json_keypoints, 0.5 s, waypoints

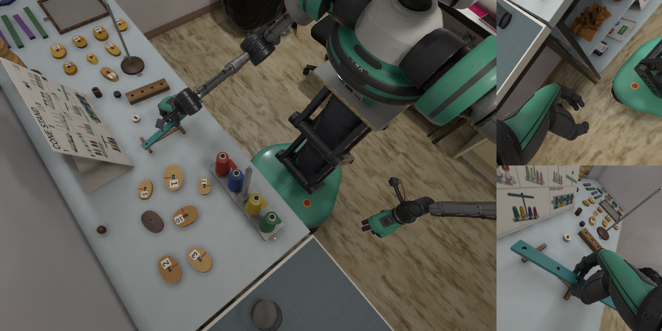R 501 -356 835, 0 1 -100, 18 -98 -1, 17, tips 15 29 124, 24 62 126, 6 62 125, -10 40 61, -21 40 55. L 118 364 716, -33 8 -94, -91 24 33, 30, tips 15 -24 124, 24 -69 125, 7 -69 126, -10 -40 66, -22 -39 59. Base. Camera 681 206 1698, -31 -28 -91, -78 62 7
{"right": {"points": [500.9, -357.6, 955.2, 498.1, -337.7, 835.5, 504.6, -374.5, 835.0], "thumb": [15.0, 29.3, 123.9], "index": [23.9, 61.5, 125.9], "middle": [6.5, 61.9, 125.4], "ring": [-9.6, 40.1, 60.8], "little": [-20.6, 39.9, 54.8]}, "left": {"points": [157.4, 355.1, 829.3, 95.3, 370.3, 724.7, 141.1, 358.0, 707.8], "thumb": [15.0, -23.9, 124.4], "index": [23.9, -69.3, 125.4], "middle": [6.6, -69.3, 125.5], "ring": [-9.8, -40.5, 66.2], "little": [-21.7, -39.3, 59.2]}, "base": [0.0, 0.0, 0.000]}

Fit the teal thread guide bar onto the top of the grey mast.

{"right": {"points": [490.2, -284.0, 1042.3, 488.4, -259.9, 924.2, 500.3, -279.5, 922.2], "thumb": [16.2, 44.5, 119.3], "index": [22.4, 53.0, 123.5], "middle": [5.7, 54.5, 122.3], "ring": [-10.0, 41.4, 56.8], "little": [-21.0, 40.6, 52.1]}, "left": {"points": [157.1, 355.1, 829.4, 94.9, 370.3, 724.8, 141.1, 357.9, 707.8], "thumb": [14.8, -24.0, 124.4], "middle": [6.6, -69.4, 125.5], "ring": [-9.8, -40.5, 65.9], "little": [-21.5, -39.3, 59.3]}, "base": [-0.1, 0.1, 0.000]}
